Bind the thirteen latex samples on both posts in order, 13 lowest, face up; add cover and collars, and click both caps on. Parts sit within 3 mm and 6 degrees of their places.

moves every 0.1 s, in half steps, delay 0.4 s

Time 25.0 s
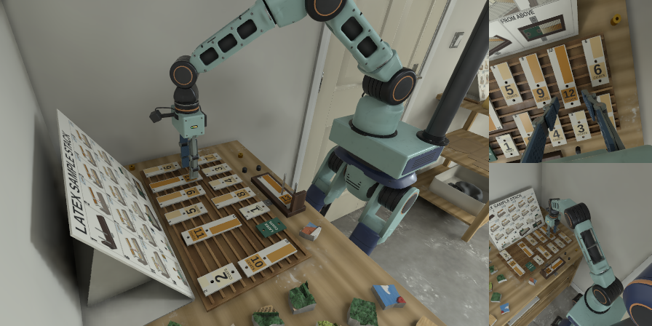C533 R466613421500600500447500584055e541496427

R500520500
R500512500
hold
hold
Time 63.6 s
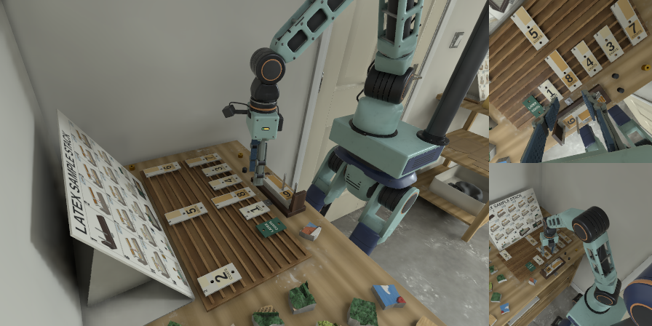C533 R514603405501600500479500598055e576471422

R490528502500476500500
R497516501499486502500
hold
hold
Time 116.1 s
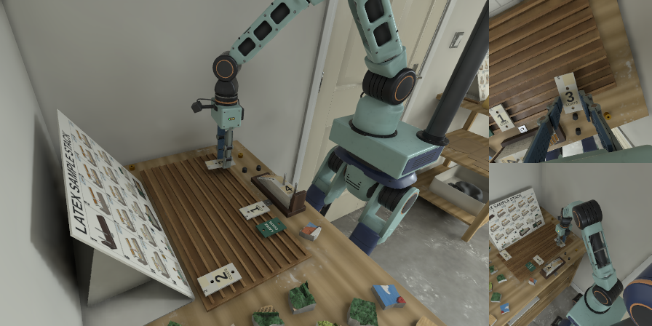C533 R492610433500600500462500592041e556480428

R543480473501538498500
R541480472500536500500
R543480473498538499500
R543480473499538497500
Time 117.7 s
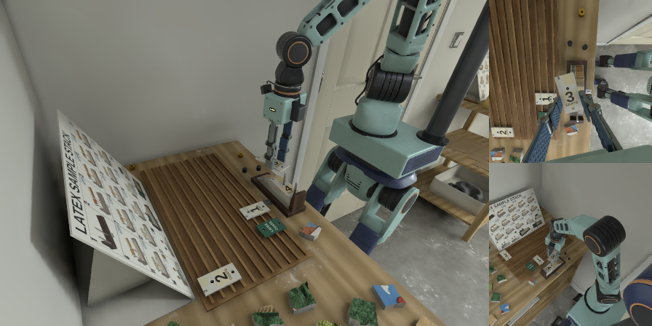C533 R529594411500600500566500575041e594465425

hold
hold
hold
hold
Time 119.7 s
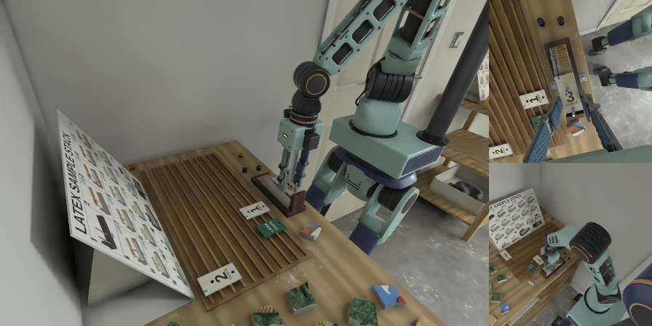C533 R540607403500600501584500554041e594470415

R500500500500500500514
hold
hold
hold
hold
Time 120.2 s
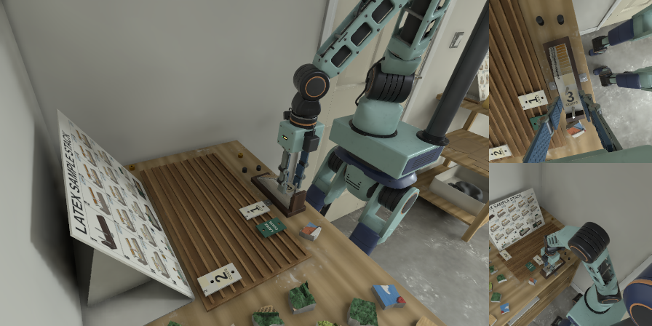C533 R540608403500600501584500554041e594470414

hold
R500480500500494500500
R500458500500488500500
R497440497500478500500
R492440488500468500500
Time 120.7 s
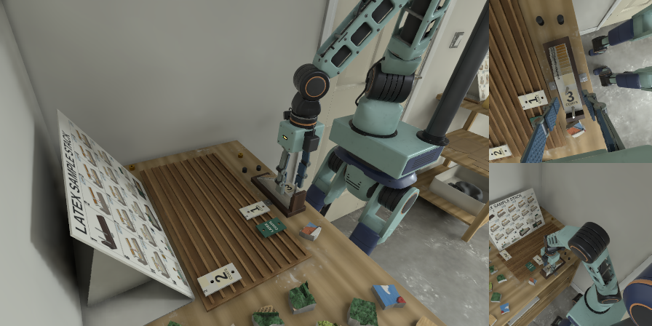C533 R540608403500600501584500554055e594470414

R482458468500464500500
R470480449503464499500
R461498441503464499500
R460506438500464500500
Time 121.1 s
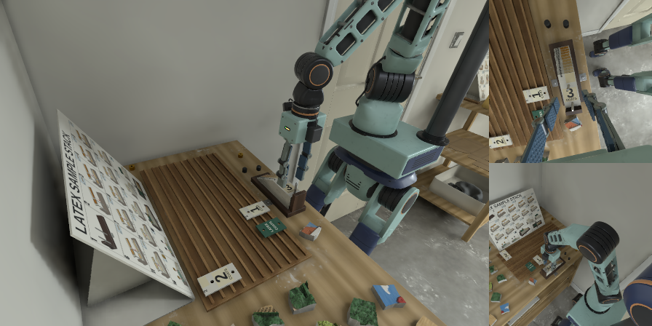C533 R540602403500600500581500559055e597467421

R463512440498464499500
R463514440497464501500
R462516439499464502500e471532456
R463514442499464502500e472532459
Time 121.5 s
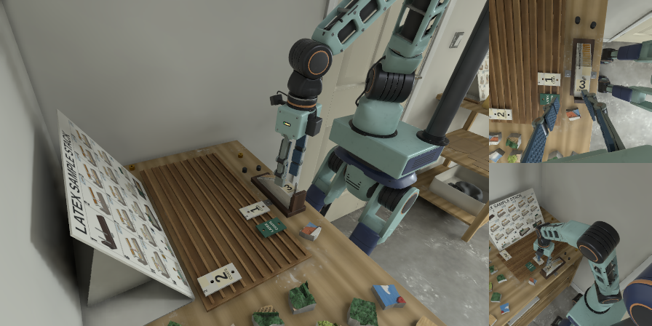C533 R534594393500600501560499580055e596468418

R463514440498464499500e470532465
R463514442497464501500
R463516442499464502500
R463516440499464502500
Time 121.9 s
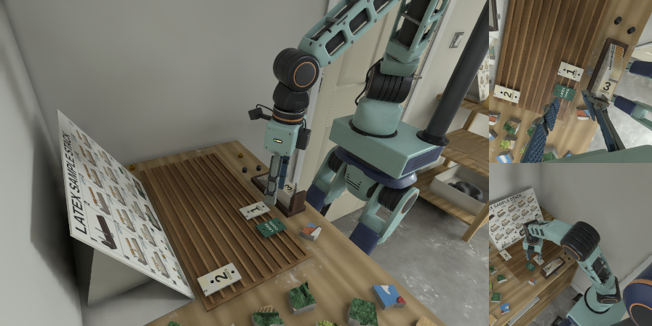C533 R526597380500600501536499593055e589474409

R463516440498464499500
R461516441498464499500
R463514442499464502500
R463514440499464502500
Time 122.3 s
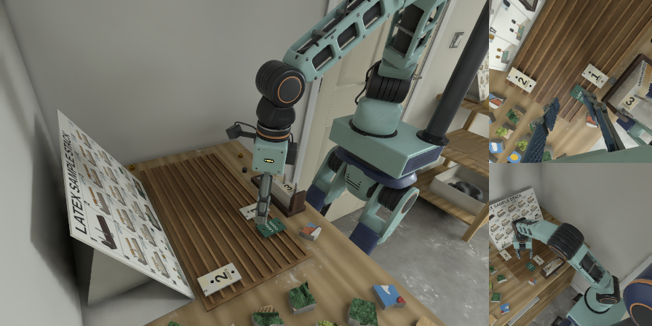C533 R518601367500600501509499600055e582482401

R463516442497464501500
R462518443497464501500
R468522449497468501500
R476528456498472499500
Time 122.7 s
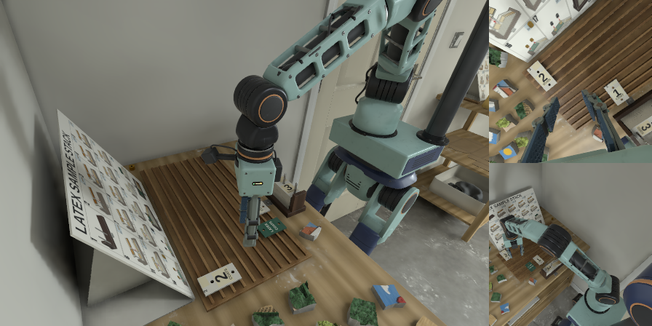C533 R510604354500600501481499598055e574492395

R484530473500478500500
R492526490499484502500
R497514497
hold
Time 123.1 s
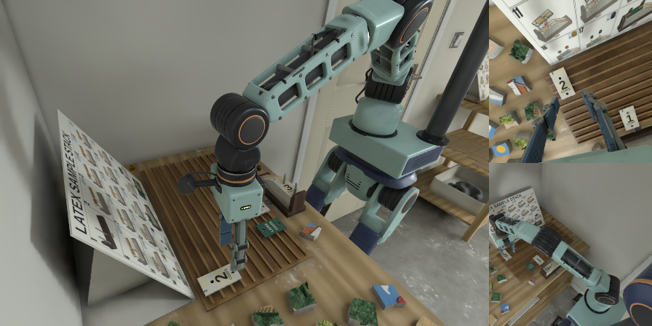C533 R502608341500600500457500590055e566503391

hold
hold
R498512499
R498524499
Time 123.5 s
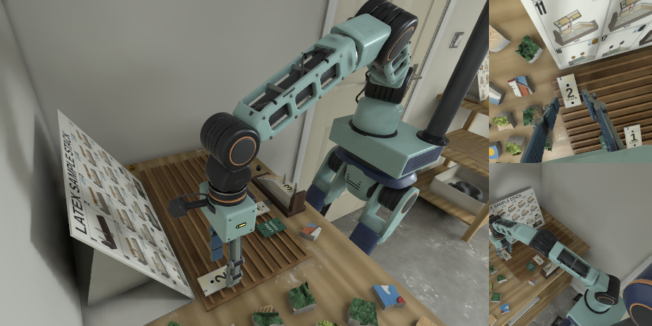C533 R500613338500600500446500584055e562509389

R498526499
R498518499
R500512500
hold
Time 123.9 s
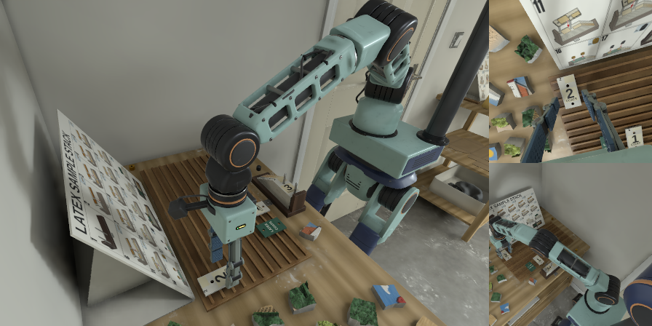C533 R500614338500600500446500584055e562509389

hold
R500500500500502500477
hold
R500500500500500500500
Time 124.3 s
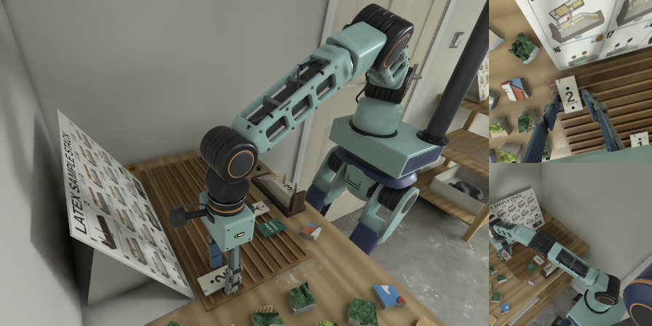C533 R500619338500600500446500584055e561512388

hold
hold
hold
hold
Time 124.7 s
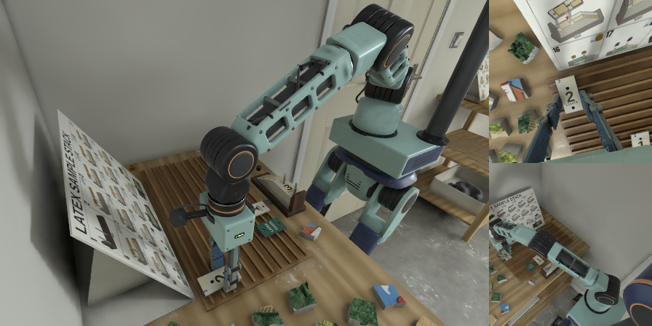C533 R500619338500600500447500585041e561512388

hold
R502478505500506500500
R507458514500514500500
R517452530500524500500
R527462543500534500500e538444513
R532470551500538500500
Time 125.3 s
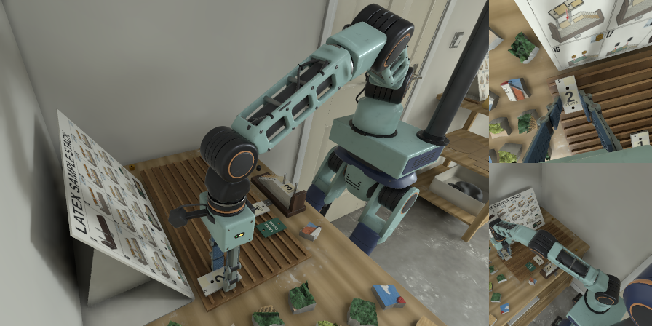C533 R500619338500600500447500584041e561512388

R536476558501540498500
R533482559503538499500
R535482559503538499500
R535482559501538498500
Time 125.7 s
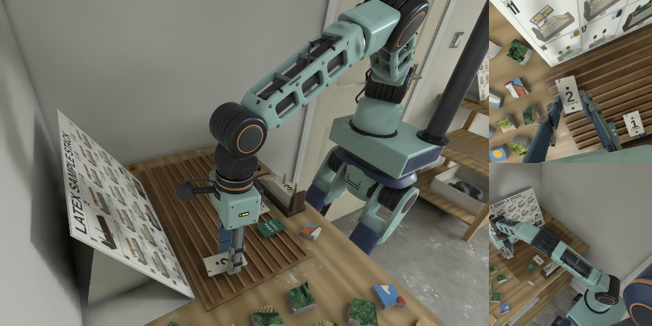C533 R503610343499600499462500592041e567502391

R535482559501540498500
R534482557501538498500
R534482557503538499500
R536480558503540499500
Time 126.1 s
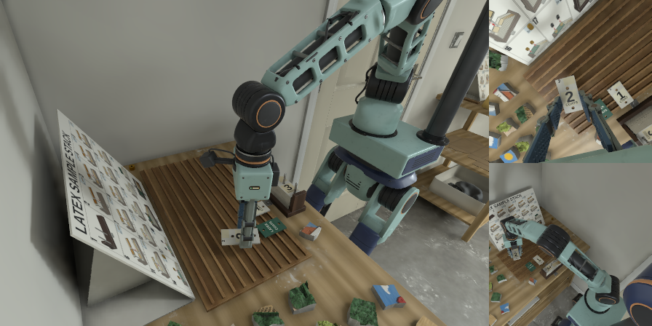C533 R510605356499600500490500599041e575490396

R537480558501538498500
R536482558500538500500
R533482559502538501500e536472527
R535482559503538499500e536474527
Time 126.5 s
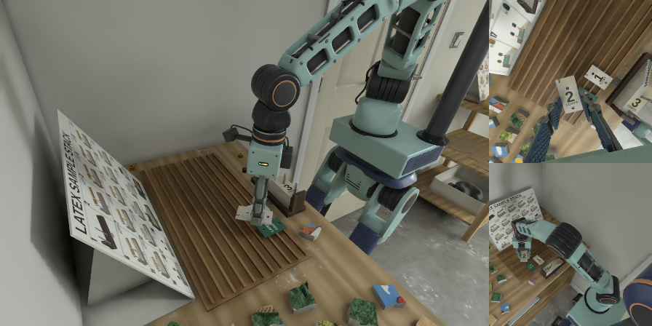C533 R517601369500600500519500598041e582481402

R536484558501538498500
R535486559501538498500
R536488562503540499500
R534490557503538499500
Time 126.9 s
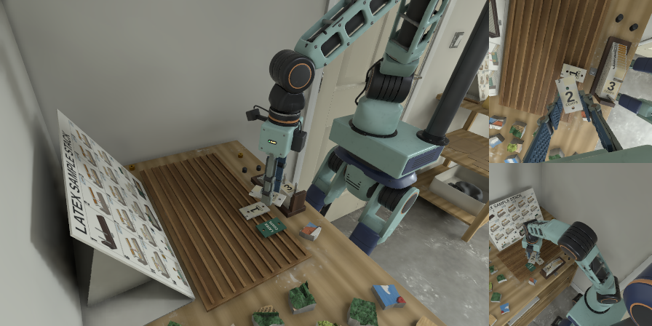C533 R524598380499600499544501590041e590474409

R532492551501534498500
R525494542501526498500
R517496530503518499500
R509498515502510501500
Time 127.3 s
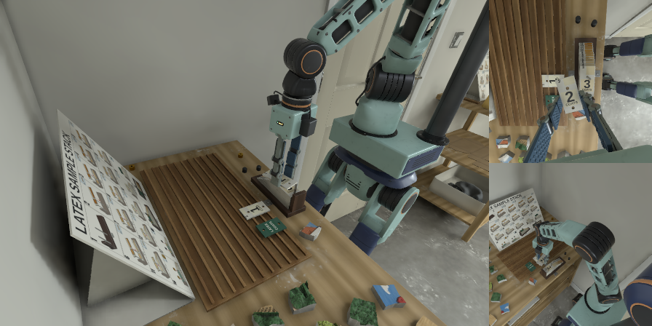C533 R533594395500600500571500571041e596468418

hold
hold
hold
hold
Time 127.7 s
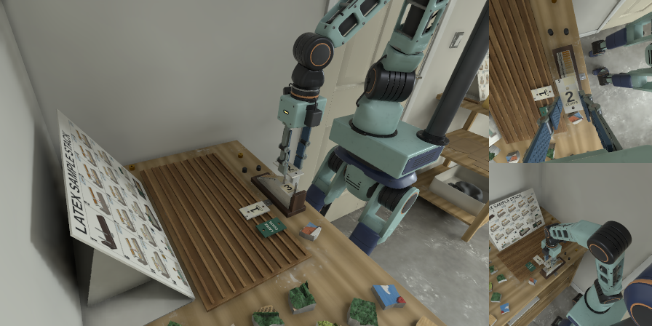C533 R538593404500600500583500556041e600464426

R505514494
R508526486
R508528488
R502522496
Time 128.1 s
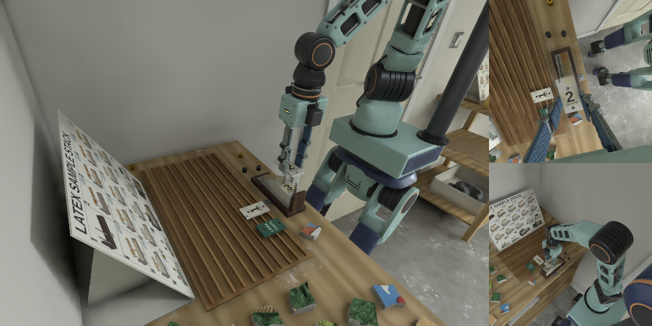C533 R538592405500600501585500553041e600464427

R500520500
R500522500
R500534500
R500542500
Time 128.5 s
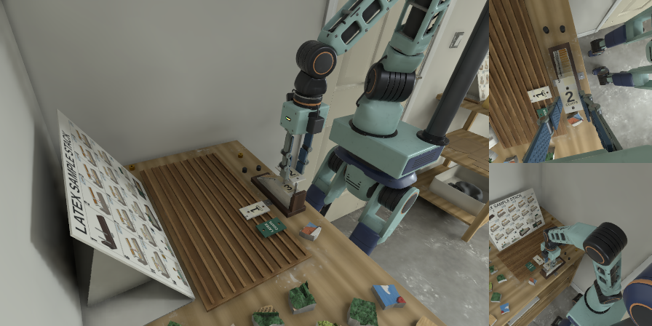C533 R540597403500600501585500553041e599465422

R500534500
R500518500
hold
R500502500
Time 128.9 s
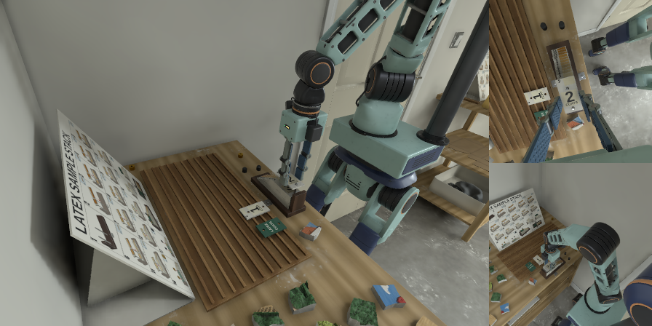C533 R540601403500600501585500553041e597467418

hold
hold
R500500500500500500514
hold
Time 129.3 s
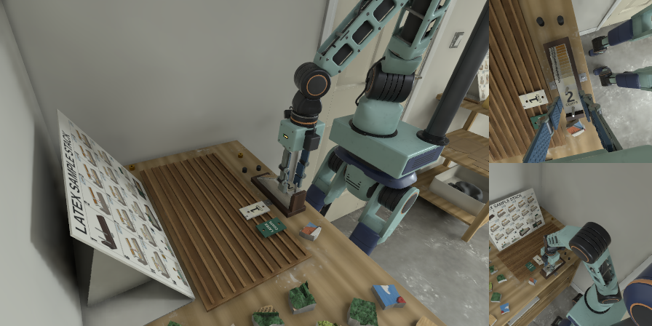C533 R540607403500600501585500553041e594469415

hold
hold
hold
hold
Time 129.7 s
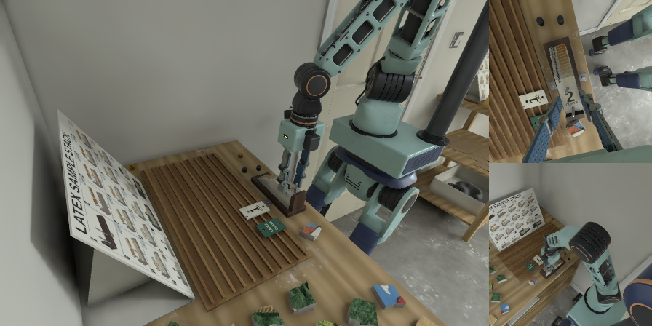C533 R540607403500600501584500554047e594469415

R500484500500494500500
R500468500500486500500
R500460500500474500500
R500464500501466498500
R496466498501464498500
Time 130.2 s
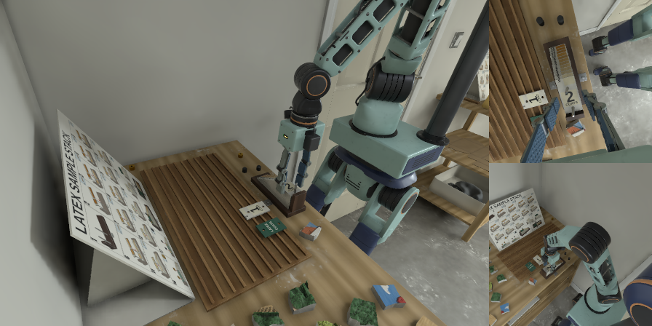C533 R540607403500600501584500554055e594469415

R491468496500464500500
R483476490500462500500
R475486487500464500500
R470496484500464500500
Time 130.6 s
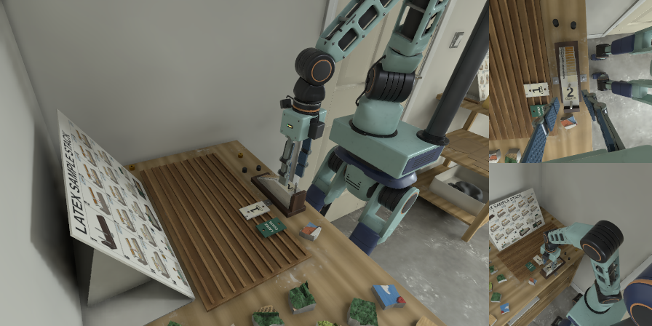C533 R540600403500600501574500568055e597466422

R468500483500462500500
R470506484500462500500
R472512483500464500500e479516473
R472516483500464500500
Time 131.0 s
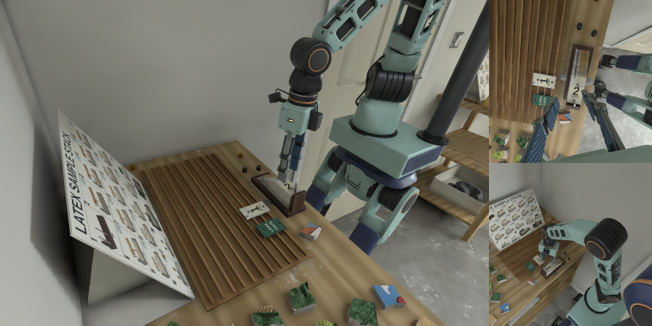C533 R536594400500600500549500587055e596465425

R473520486500464500500
R474522489499464502500
R475522487499464502500
R478524486500464500500
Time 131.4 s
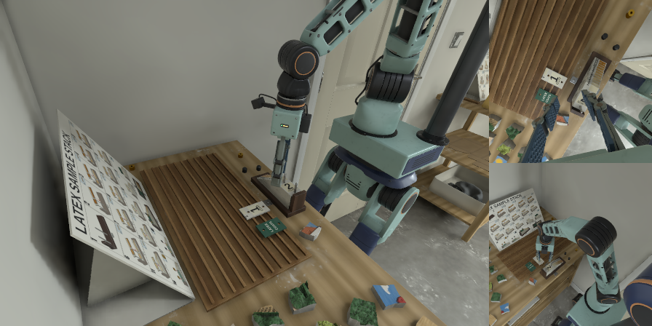C533 R529596397500600501523499597055e591468420

R479524488500464500500
R479526488497462501500
R481528489497462501500
R482530492500464500500
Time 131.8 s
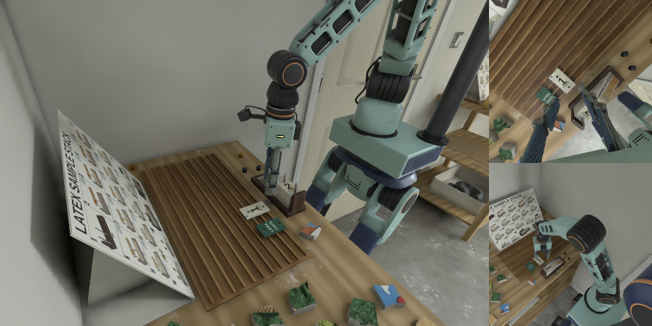C533 R524601394500600501495499600055e585471416

R484530493500464500500
R489528495499466502500
R495526498499472502500
R499516497500484500500
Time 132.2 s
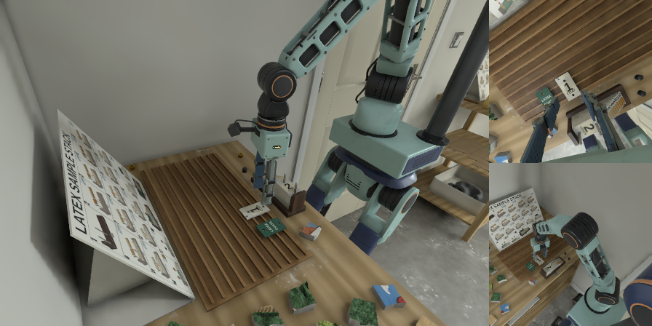C533 R519607391500600500467500595055e579475413

hold
hold
hold
R500512500500498500500
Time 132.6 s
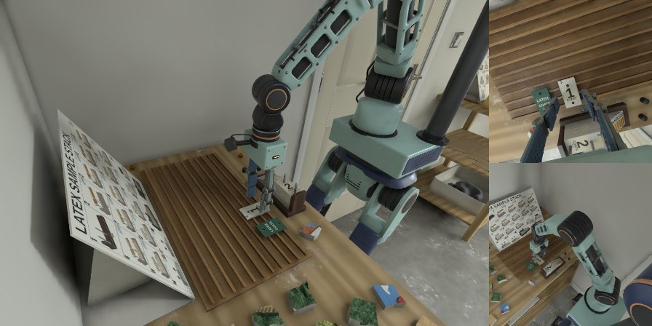C533 R517612390500600500448500585055e573478412

R498524499
R498526499500498500500
R500520500
R499512502
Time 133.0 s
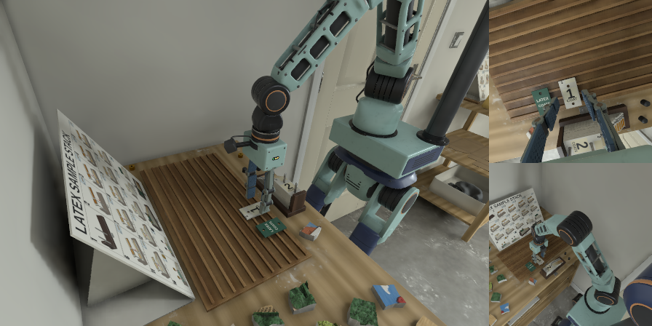C533 R517613390500600500446500584055e573479412

hold
R500500500
R502500501500500500477
hold
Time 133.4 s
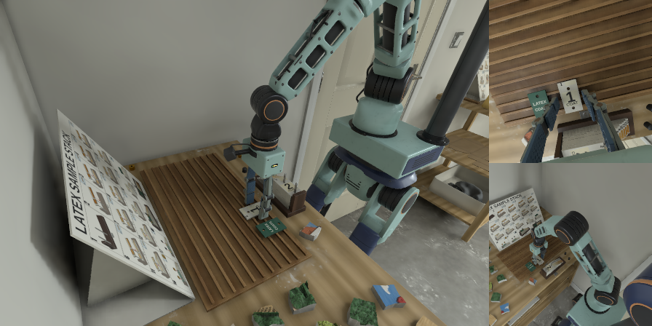C533 R517618390500600500445500583055e570481410

hold
hold
hold
hold
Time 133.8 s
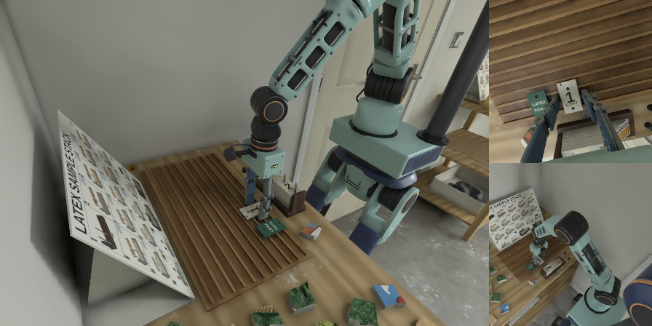C533 R517619390500600500445500583049e570481410

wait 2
R500484500500504500500
R502470501500512500500
R505464502500522500500
R507470503500532500500
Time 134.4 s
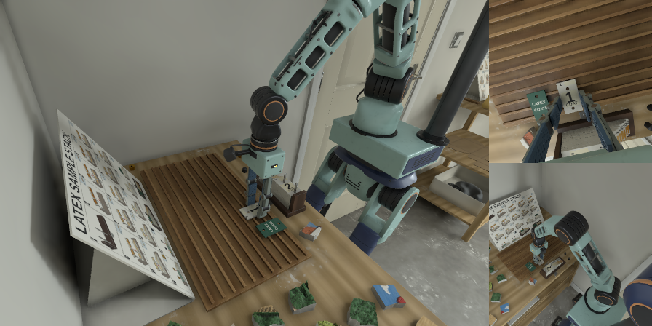C533 R517619390500600500445500583041e570481410

R507470503500538500500
R510472507500538500500e529488500
R512472508500536500500e529488500
R514474508500538500500
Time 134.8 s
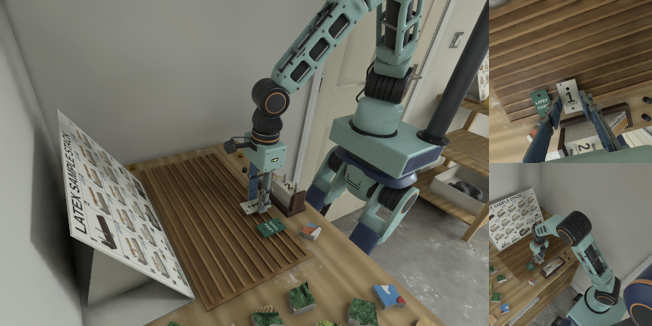C533 R517614391500600500450500587041e573479411

R511474509501538498500
R513474510501536498500
R516476509500536500500
R517476510500538500500
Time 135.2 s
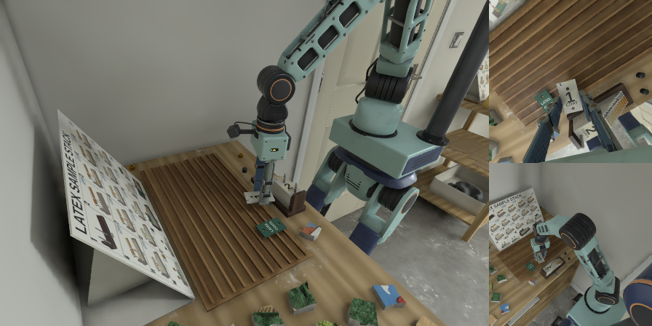C533 R520607392500600500479500598041e579475412

R517476512501538498500
R518478513501538498500
R520480513500536500500
R522482514500536500500
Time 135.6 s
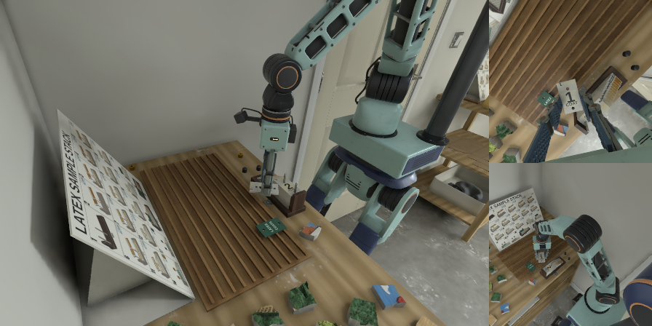C533 R523602394500600500507500600041e584472414

R522484514500538500500
R522488514501538498500
R523490517501538498500
R525492518501536498500
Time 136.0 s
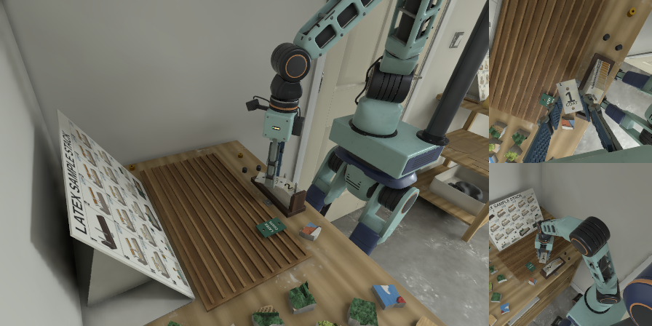C533 R526597396500600500532500595041e590469417

R525494518500536500500
R526496516502536501500e524494511
R524498515503534499500
R520496513501530498500
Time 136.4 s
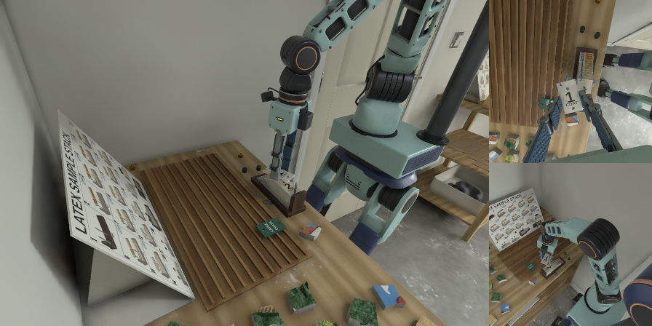C533 R531594400500600500560500580041e595467421

R511498509500518500500
R503500503500506500500
hold
hold
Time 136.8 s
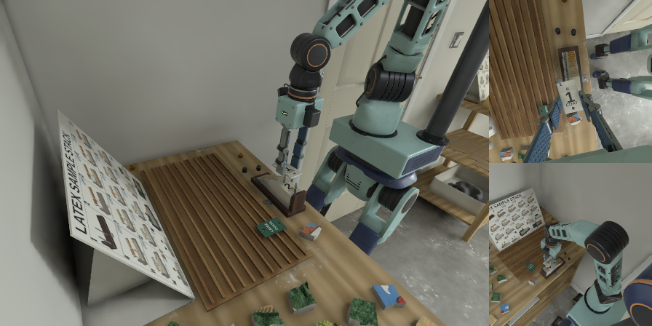C533 R537593404500600500579500561041e599465424

hold
R506512492
R509526484
R508528488
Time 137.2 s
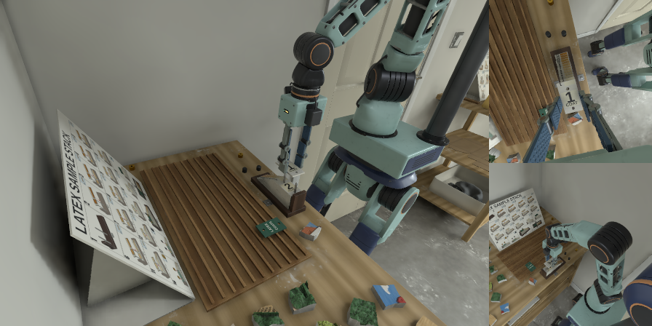C533 R538593405500600500584499554041e600464426

R502522496
R499520502
R500522500
R500530500
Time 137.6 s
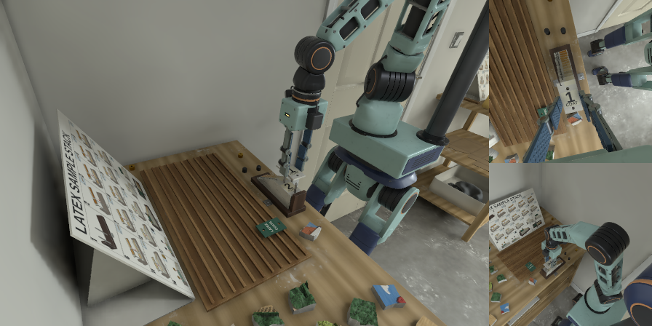C533 R539594404500600500584499554041e600465423

R500536500
R500528500
R500516500
R500506500
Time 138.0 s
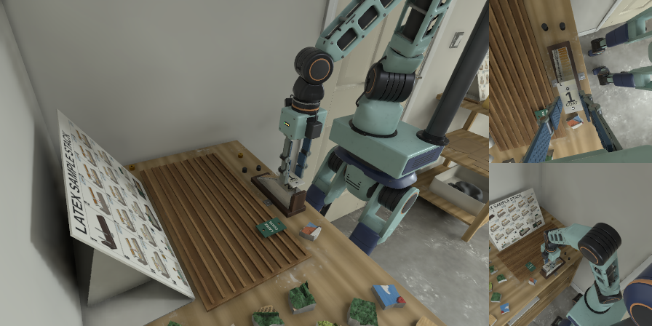C533 R540600403500600501584499554041e598467419

R500502500
hold
hold
R500500500500502500514
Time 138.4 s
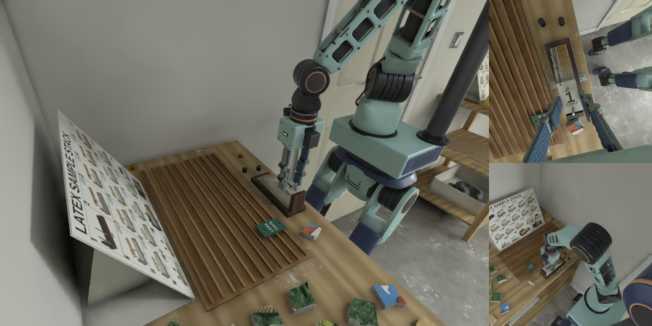C533 R540606403500600501584499554041e595469415

hold
R500500500500500500500
hold
hold
hold
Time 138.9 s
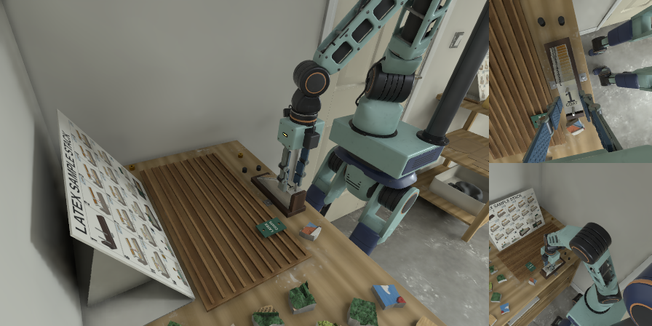C533 R540606403500600500584499554041e595469415

R500484500500494500500
R500466500500486500500
R500460500500474500500
R500462500500466500500
R495468491500464500500
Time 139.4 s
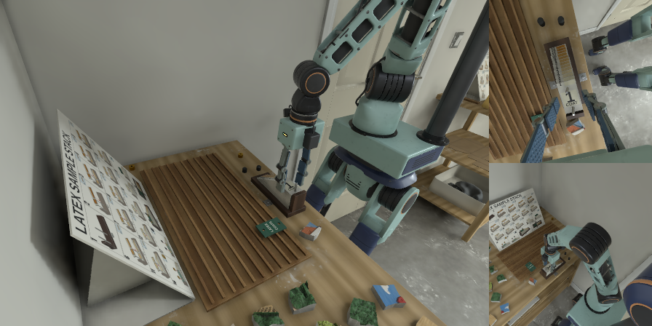C533 R540606403500600500584500554055e595469415

R491472481500464500500
R488482473500462500500
R486492467500462500500
R484500467500464500500
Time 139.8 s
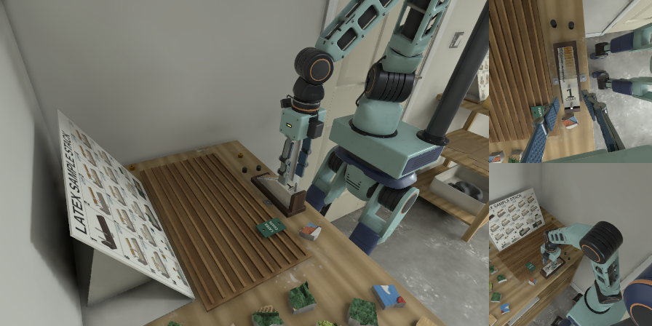C533 R540599403500600500574500568055e598466422

R482504466500464500500
R482508466500464500500
R484512467500464500500
R485516469500464500500
